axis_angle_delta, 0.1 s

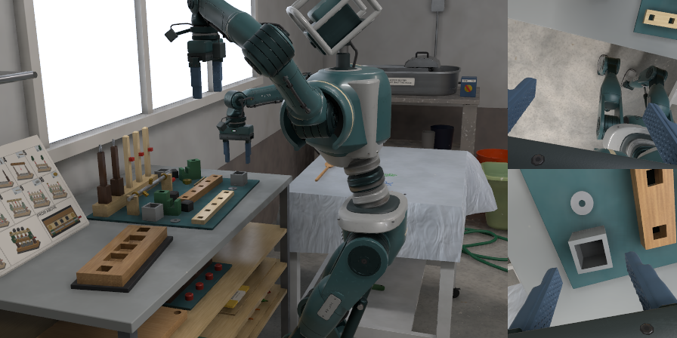R 448 -251 99, -1 0 -100, 100 -1 -1, 66. L 302 298 418, 0 0 -100, 0 -100 0, 110. Base. Camera -304 1637 613, 33 -91 -26, -94 -34 -2

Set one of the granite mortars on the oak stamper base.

right position: -0.1 -0.1 0.1; rotation: 0.44 -0.90 -0.04 0.3
left position: -0.2 -0.1 0.1; rotation: 0.62 -0.78 -0.04 0.2
base: -0.2 0.0 -0.1
